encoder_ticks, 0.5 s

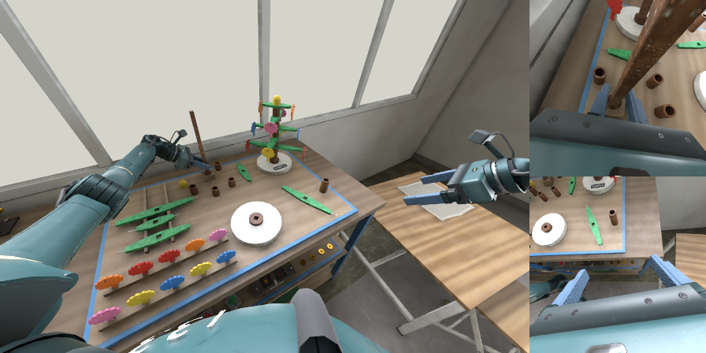R joints 40 62 -24 100 -90 76 -28, 517 -304 209, 42 51 -75, 78 -63 1, 110. L joints 62 36 -35 25 -82 72 -82, 659 390 83, 48 -61 -63, -78 -62 2, 29. Torso joints 387. Base. Camera 113 18 525, 75 16 -64, 21 -98 0
2507,2750,1777,3190,1028,2907,1732,110,2757,2461,1646,2335,1118,2872,1120,29,387,0,0,2048

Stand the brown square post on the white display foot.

2507,2750,1777,3190,1028,2907,1732,110,2759,2460,1645,2333,1117,2872,1120,0,387,0,0,2048
